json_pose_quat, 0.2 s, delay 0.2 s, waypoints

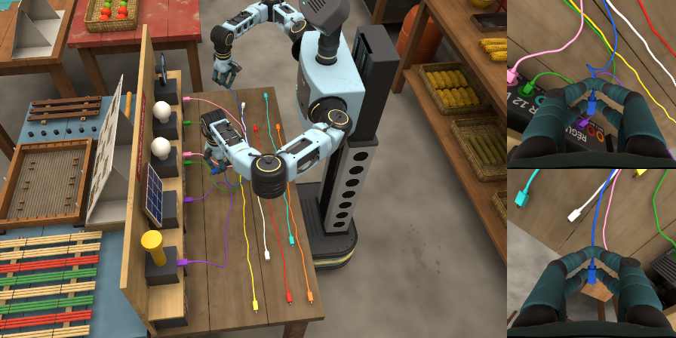R 373 -285 126, 0 0 -100, 73 68 0, 0, tips 19 -2 130, 19 7 132, -19 12 130, -19 -11 130. L 420 143 113, 0 0 -100, -69 72 0, 0, tips 19 8 128, 19 -2 130, -19 -11 130, -19 12 130. Base. Camera 385 1035 1229, -6 -61 -79, -100 10 0
{"right": {"position": [0.373, -0.285, 0.126], "rotation": [0.001, -0.398, -0.917, -0.001], "gripper": 0.000, "thumb": [0.019, -0.002, 0.130], "index": [0.019, 0.007, 0.132], "middle": [-0.019, 0.012, 0.130], "ring": [-0.019, -0.011, 0.130]}, "left": {"position": [0.420, 0.143, 0.113], "rotation": [0.000, 0.375, -0.927, -0.002], "gripper": 0.000, "thumb": [0.019, 0.008, 0.128], "index": [0.019, -0.002, 0.130], "middle": [-0.019, -0.011, 0.130], "ring": [-0.019, 0.012, 0.130]}, "base": [0.000, 0.000, 0.000]}

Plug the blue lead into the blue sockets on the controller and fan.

{"right": {"position": [0.376, -0.281, 0.129], "rotation": [0.001, -0.384, -0.923, -0.001], "thumb": [0.018, 0.031, 0.103], "index": [0.019, -0.039, 0.085], "middle": [-0.019, -0.033, 0.090], "ring": [-0.019, 0.033, 0.089]}, "left": {"position": [0.420, 0.138, 0.112], "rotation": [0.001, 0.366, -0.930, -0.002], "thumb": [0.019, -0.022, 0.107], "index": [0.019, 0.039, 0.086], "middle": [-0.019, 0.033, 0.090], "ring": [-0.019, -0.033, 0.090]}}
